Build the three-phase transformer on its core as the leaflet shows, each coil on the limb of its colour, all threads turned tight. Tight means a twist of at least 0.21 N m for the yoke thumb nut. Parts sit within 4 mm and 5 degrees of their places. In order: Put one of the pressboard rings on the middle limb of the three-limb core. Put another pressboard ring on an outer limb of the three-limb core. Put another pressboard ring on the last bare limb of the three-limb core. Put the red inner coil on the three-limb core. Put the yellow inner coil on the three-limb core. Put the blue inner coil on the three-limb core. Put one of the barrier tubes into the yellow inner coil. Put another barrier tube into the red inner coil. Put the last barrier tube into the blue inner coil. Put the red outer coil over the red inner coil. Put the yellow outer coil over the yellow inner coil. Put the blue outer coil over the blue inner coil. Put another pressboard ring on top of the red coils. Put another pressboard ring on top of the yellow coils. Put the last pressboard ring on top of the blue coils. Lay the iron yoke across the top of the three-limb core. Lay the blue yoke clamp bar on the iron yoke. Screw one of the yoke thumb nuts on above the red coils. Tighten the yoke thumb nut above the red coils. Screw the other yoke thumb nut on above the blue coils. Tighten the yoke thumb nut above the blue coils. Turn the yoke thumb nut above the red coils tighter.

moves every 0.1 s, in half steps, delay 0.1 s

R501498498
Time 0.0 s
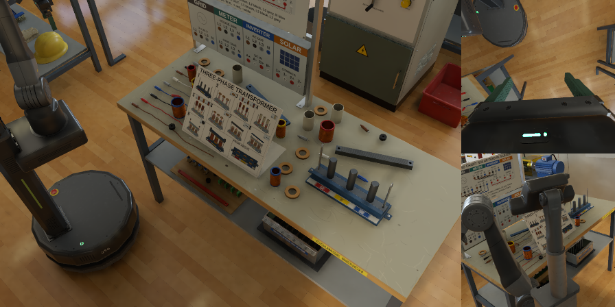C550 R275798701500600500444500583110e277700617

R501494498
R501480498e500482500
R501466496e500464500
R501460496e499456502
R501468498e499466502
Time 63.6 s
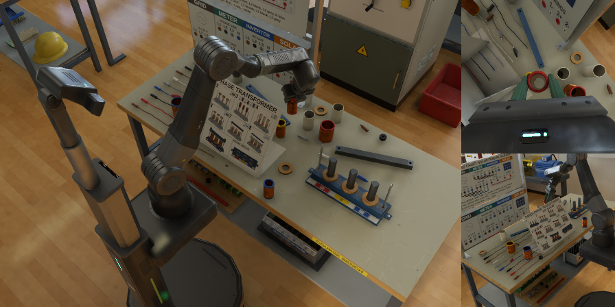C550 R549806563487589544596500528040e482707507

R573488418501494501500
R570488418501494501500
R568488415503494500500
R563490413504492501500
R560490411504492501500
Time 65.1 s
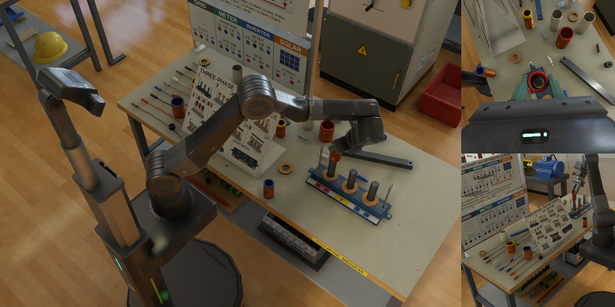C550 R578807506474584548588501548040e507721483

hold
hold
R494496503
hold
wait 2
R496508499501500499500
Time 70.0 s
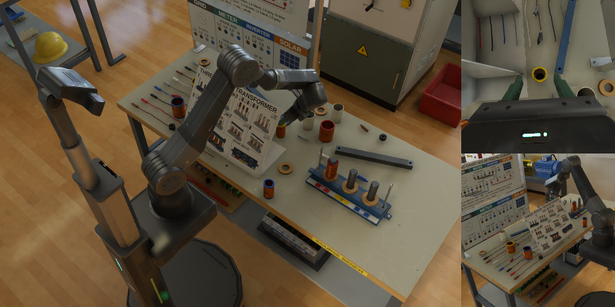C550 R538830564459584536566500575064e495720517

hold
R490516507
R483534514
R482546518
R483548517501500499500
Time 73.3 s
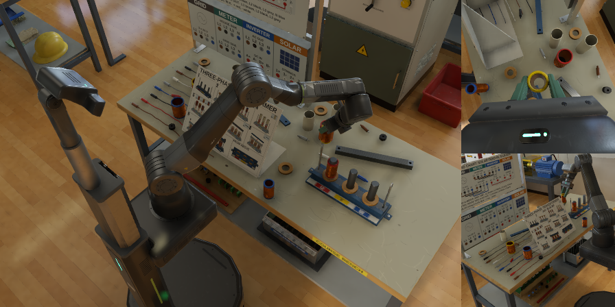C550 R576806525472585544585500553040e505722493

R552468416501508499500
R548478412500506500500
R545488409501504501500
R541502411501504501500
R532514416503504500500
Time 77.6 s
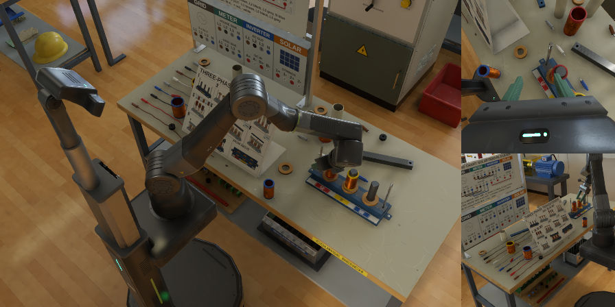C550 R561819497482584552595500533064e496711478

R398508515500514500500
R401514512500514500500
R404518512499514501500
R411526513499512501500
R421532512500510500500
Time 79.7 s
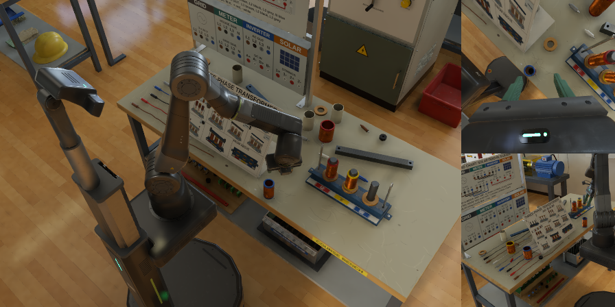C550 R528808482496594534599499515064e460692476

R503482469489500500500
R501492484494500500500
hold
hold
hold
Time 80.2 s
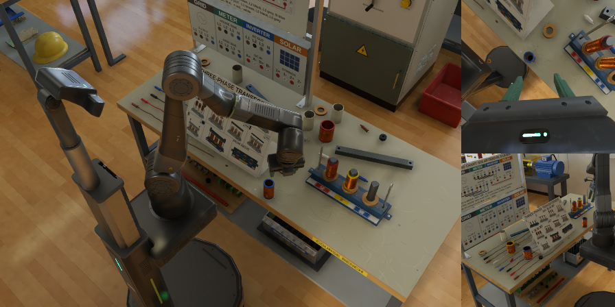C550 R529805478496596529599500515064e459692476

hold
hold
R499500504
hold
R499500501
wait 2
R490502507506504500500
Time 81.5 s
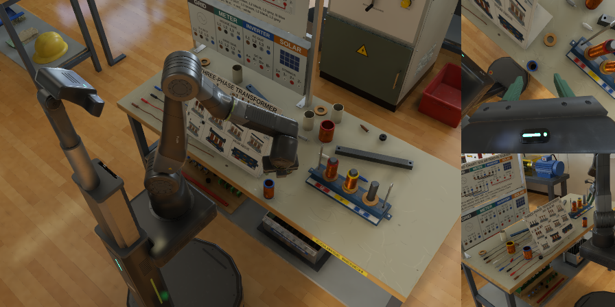C550 R523811483498590544600499505064e460692474

R476572521518512501500
R484574513511506500500
R493558507506502500500
R497538503
R497518500
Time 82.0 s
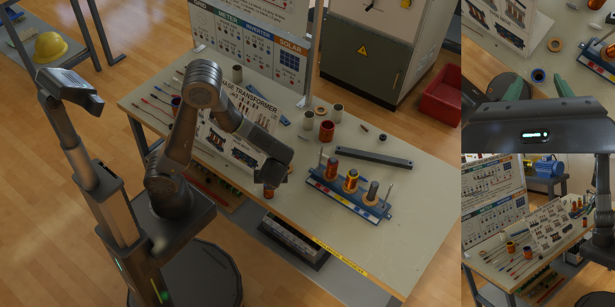C550 R519828488501584555600500498064e475698471

hold
hold
R499498501
R499502504
R499518510
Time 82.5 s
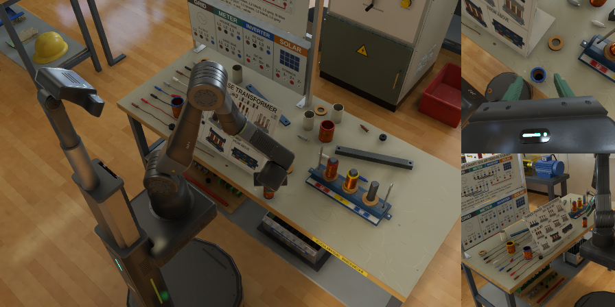C550 R519830488501584555600500498064e475698471

R499534518
R500544523
R497548523
R496542516501502499500
R499532507
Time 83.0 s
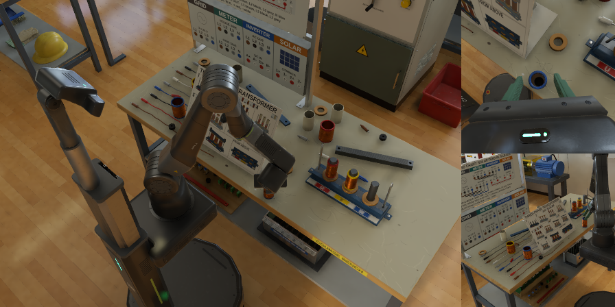C550 R519840492501584555600500498064e486704473

R499516501
hold
hold
R497498500500500500464
hold
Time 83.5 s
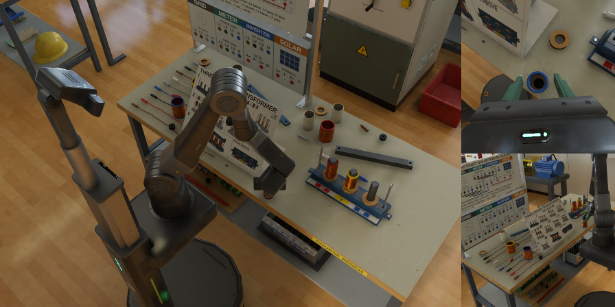C550 R519843493502583555600500497064e488706473

hold
hold
hold
hold
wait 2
R499476501
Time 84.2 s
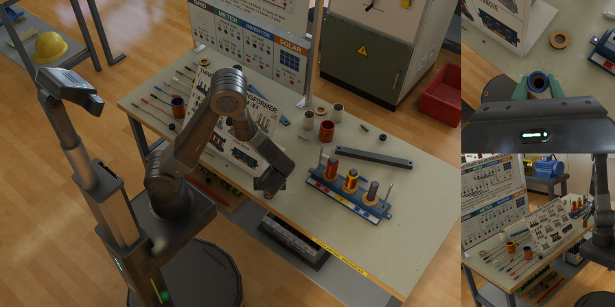C550 R519843493502583555600500497040e488706472

R499448501
R500420500
R508402497500502500500
R533402496500506500500
R557412494500512500500
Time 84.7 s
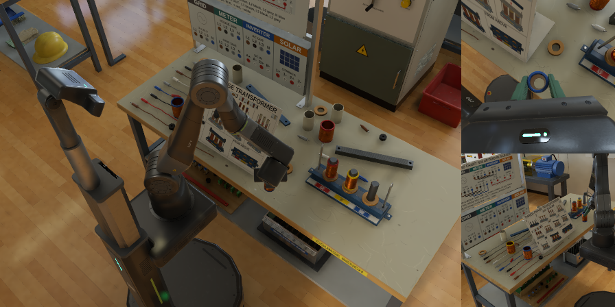C550 R522823492503584555600500495040e470696474

R578432490500516500500
R592446487500520500500
R600462487500522500500
R605472485501524499500
R606480484500524497500
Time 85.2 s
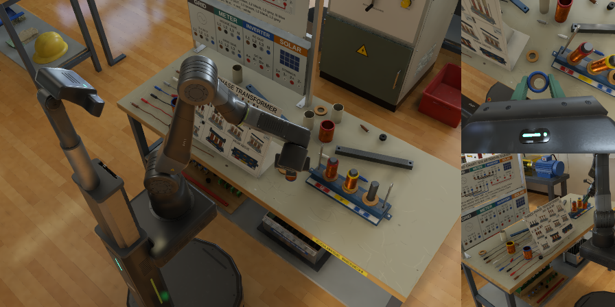C550 R544810489511584553598501479040e472697473

R606482484500524497500
R606484484500524500500
R607486483500524500500
R607488483500524497500
R606488484500524497500
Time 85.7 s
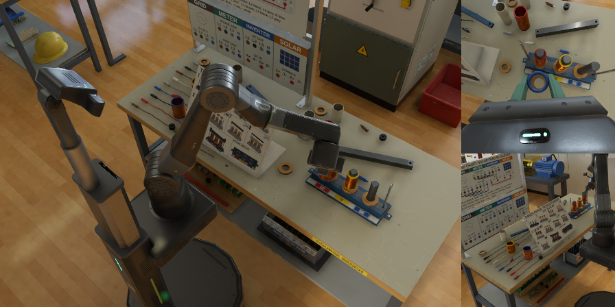C550 R574807484522584550591501458040e486704472

R606488484500524497500
R607490483499524499500
R603494481499524499500
R595498484500522497500
R568504488500516497500
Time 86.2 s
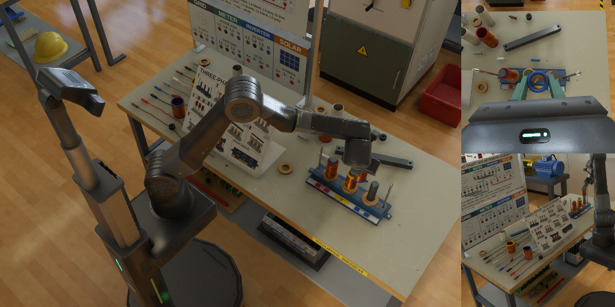C550 R603805479533584543579500439040e502716472

R541508493501510499500
R517504497
hold
R497496500
hold
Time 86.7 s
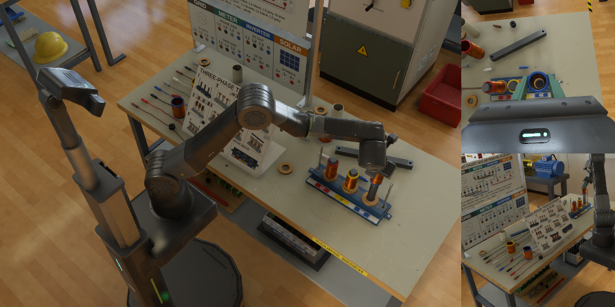C550 R611806478536584541575500434040e505719472

hold
hold
R496496499
hold
R496494499
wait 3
R497508497
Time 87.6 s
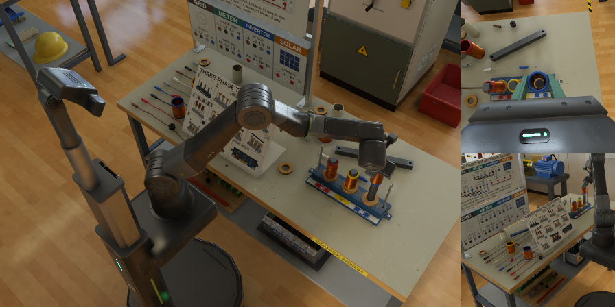C550 R611806478536584541575500434040e505719472

R499518496
R497524497
R496526499
R496540499
R497554500
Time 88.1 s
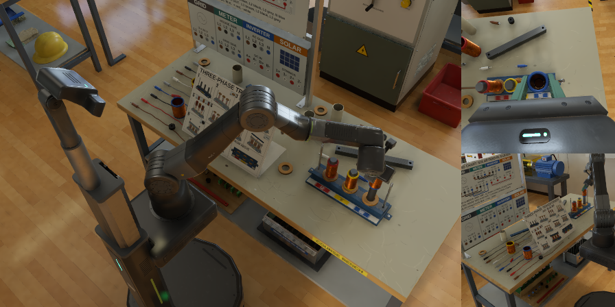C550 R611814477536584541575500434040e508722471

R497560500
R497558500
R496548499
R496536499
R497524500
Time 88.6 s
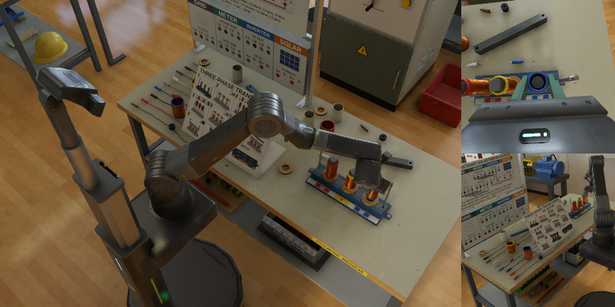C550 R611829477536584541575500434040e513728471

R497516500
R497508500
hold
hold
R497498500499502499510
hold
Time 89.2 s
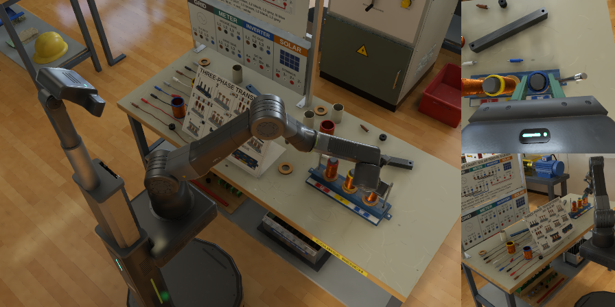C550 R611832478536584541575500434040e514729471

R497498500500500500500
hold
R499486499
R497462500
R496436501
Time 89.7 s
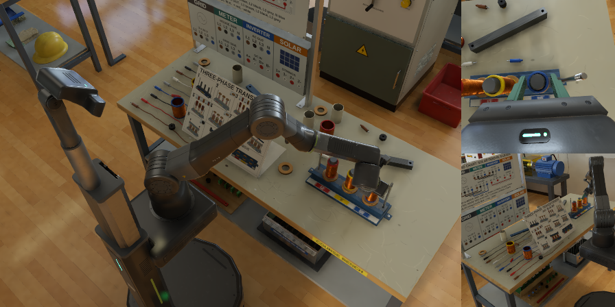C550 R611830477536584541575500434050e513728471

R496416504
R492428528500496500500
R488464569500490500500
R483496599500486500519
R483508608500484500500
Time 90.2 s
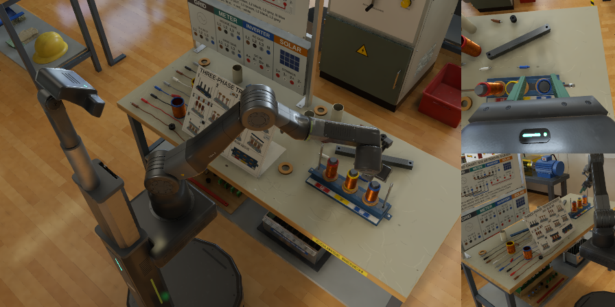C550 R610816487534584543578500438050e508722477

R481510605500484500500
R482510603500486500500
R482508603500486500500
R482508603500484500500
R482510603501484499500
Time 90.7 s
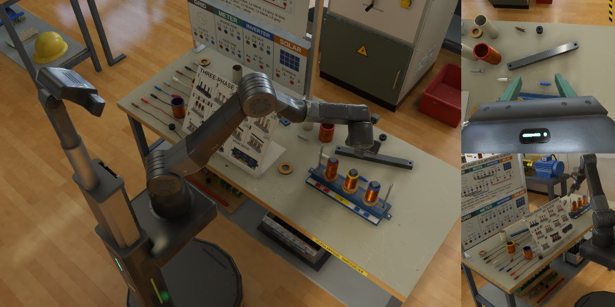C550 R605819519527584547587500451069e508723490

R482510603501486499500
R482510603500486500500
R481508605500486500500
R482510603500484500500
R481510602500484500500
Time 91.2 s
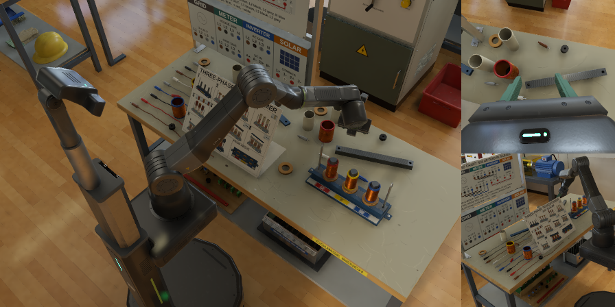C550 R602822545521584550592500462069e508728504

R481512602501486499500
R482512603501486499500
R483514599501486501500
R483518593501486501500
R485518578501488499500
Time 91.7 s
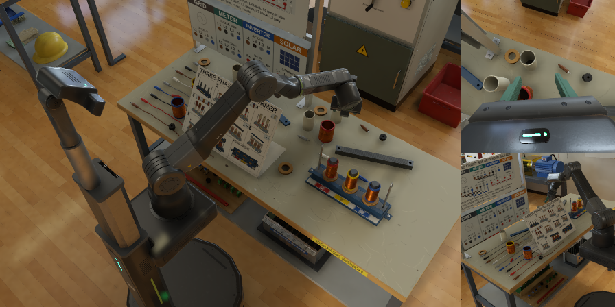C550 R598827572513584552597500475069e509737517

R487518552
R493512527500496500500
R497504508
R499500501
hold
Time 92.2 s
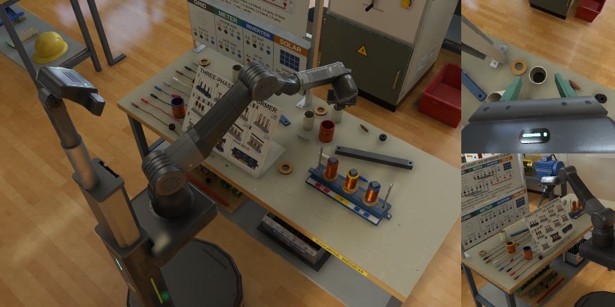C550 R596830582511584553598500480069e510741522

hold
R499516507501500499500
R500534517
R500546523
R500544520
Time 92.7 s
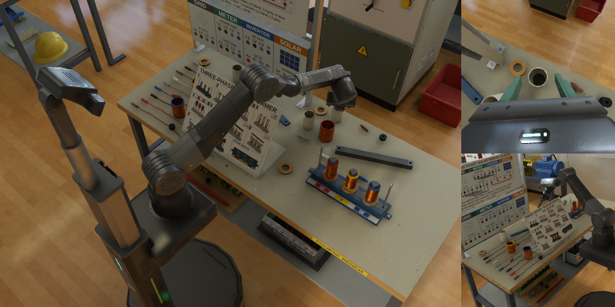C550 R597837585511584553598500480069e511745524

R499538513
R497530506
R499514501
hold
hold
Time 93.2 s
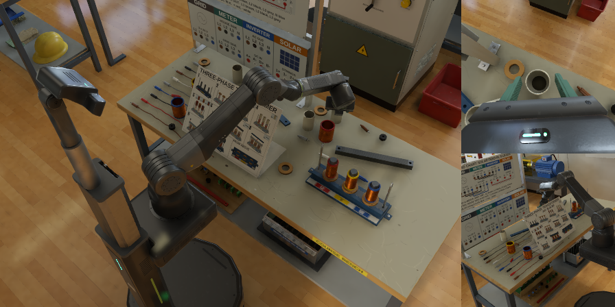C550 R597844587511584554598500480069e513750526

R496498499501500499465
hold
hold
hold
hold
hold
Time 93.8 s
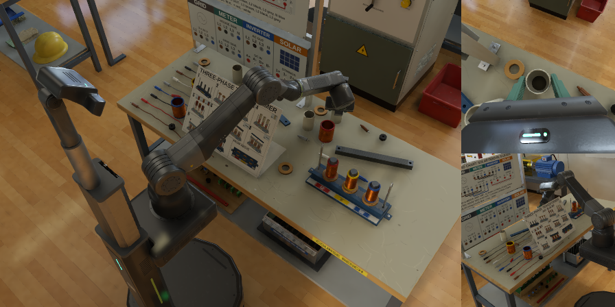C550 R597844587512583554598499480046e513749525

hold
hold
R499474499
R499448496500500503500
R497422483
R496412465500496500500
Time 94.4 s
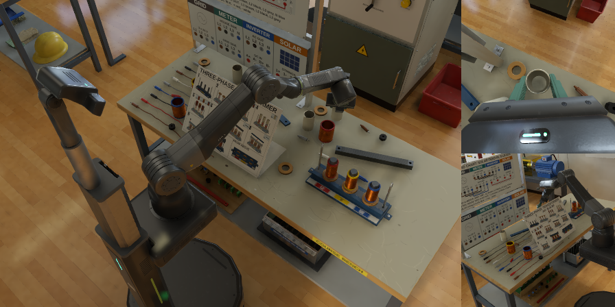C550 R597834585511583554598501480046e511744523

R496416442500494500500
R497428424500492500500
R495444411500490500500
R494454404500490500500
R494466398499488501500
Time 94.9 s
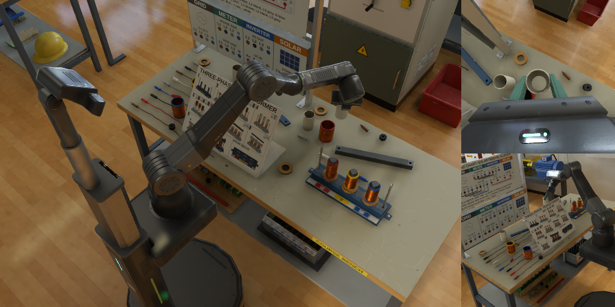C550 R596817565507583555599500487046e508731510

R495472397499488501500
R495476397500488500500
R493478397500488500500
R494478395500490500500
R494480395499490501500
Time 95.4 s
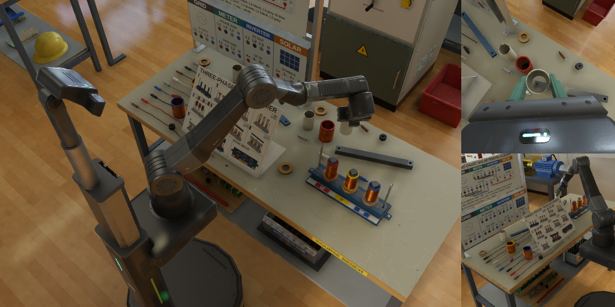C550 R595810537501583555600500498046e508725496

R494480395497488500500
R493480397499488499500
R494482395500490500500
R494482395499490501500
R494486398499488501500
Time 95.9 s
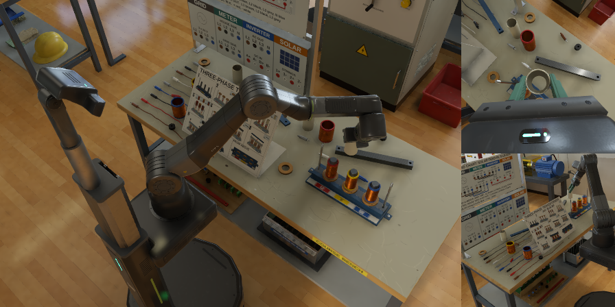C550 R594806508495584555600500508046e509723482

R493492408500490500500
R495500431500492500500
R496506456
R497506480
hold
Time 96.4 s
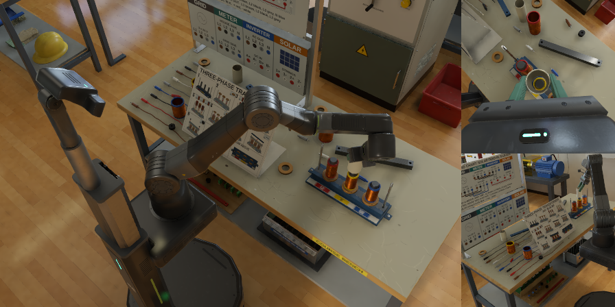C550 R593806492492584554599501514046e511725475

hold
R499512501
R500528503500500497500
R500532503
R496528501
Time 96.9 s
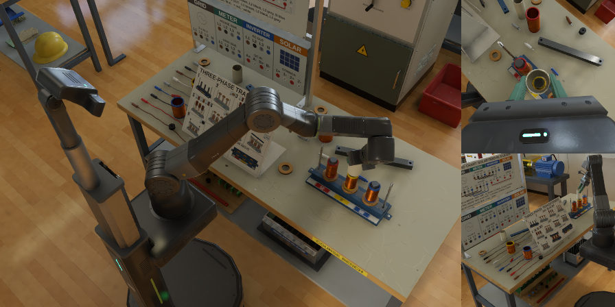C550 R594811492493584554599500514046e512726475

R497532500
R497542500
R497556500
R497560500
R497554500
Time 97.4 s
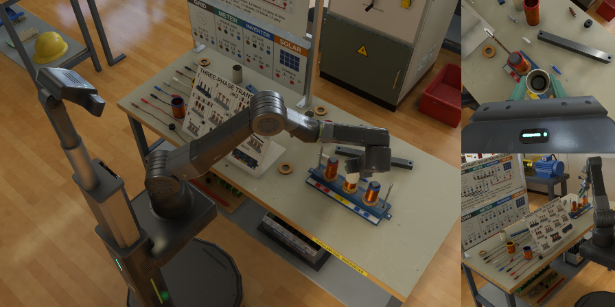C550 R594824492493584554599500514046e516731475

R497542500
R497530500
R497520500
hold
hold
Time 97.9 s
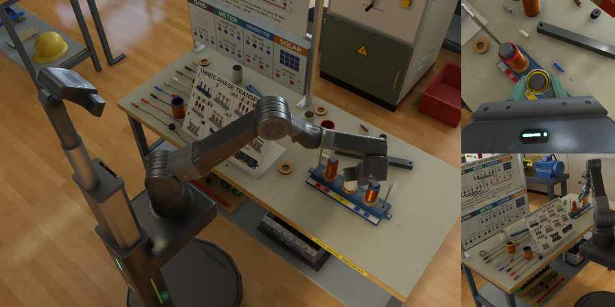C550 R594832492493584554599500514046e518735475

hold
R497500500500500500510
hold
hold
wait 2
R497496500
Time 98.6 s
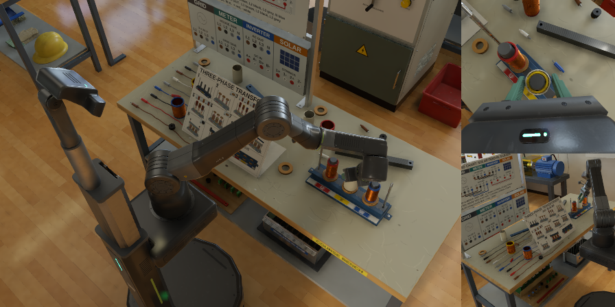C550 R594832492493584554599500514056e518735475

R497482500
R497460500
R493442513500496500514
R485432535500488500500
R476444564500480500500
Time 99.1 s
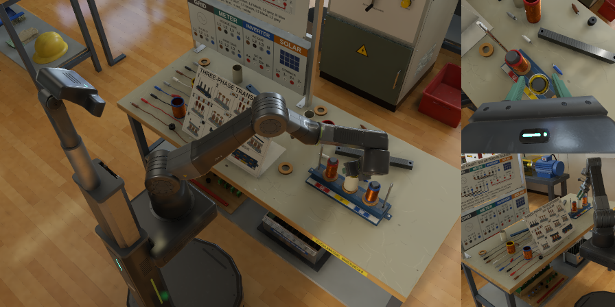C550 R593822496491584554598500518056e515730477

R468466586500474500500
R462488601501470501500
R462496603501470501500
R462500603500470500500
R462504603500468500500
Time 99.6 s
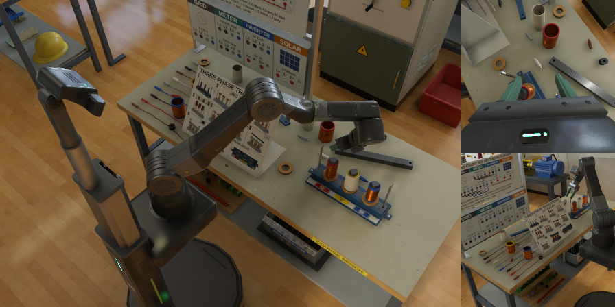C550 R584818522476584549590500543070e512729491

R461506602500468500500
R462506601500470500500
R462502601500470500500
R464504602503470500500
R464510602503470500500
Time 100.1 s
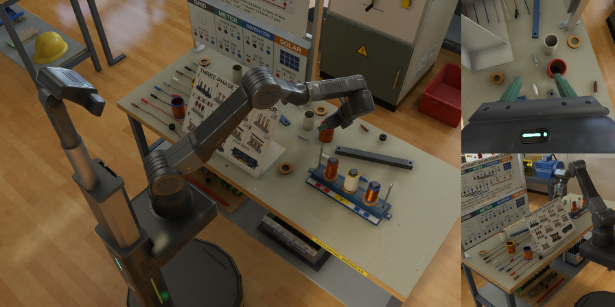C550 R575820550463584540574500567070e511734508

R464514599500470500500
R464520596500470500500
R466528591500472500500
R475534571500480500500
R483534542500488500500
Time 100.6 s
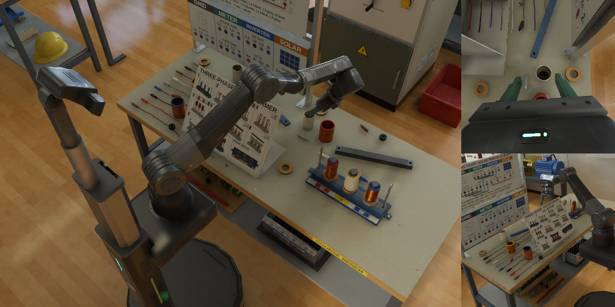C550 R566827575453584529554501584070e511746524

R492524517501494499500
hold
R497500500
hold
hold
R494518500
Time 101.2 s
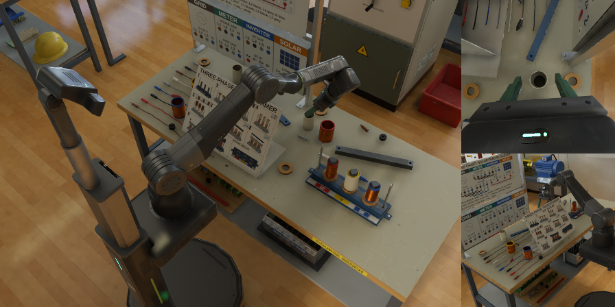C550 R566830577453584528552500585070e511748526

R492536503
R490548504
R490548504
R492540503
R494528500
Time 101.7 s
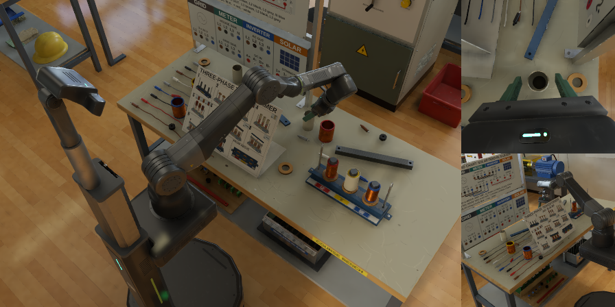C550 R564841578453584529552500585070e513752528

R496516499
hold
hold
R499498501500500500464
hold
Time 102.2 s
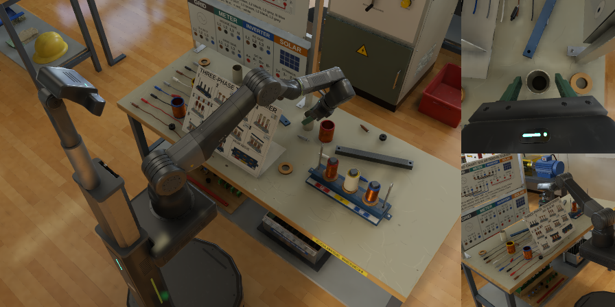C550 R564844578453584529552500585070e513753528

R499498499
hold
hold
R497498500
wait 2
R497472500
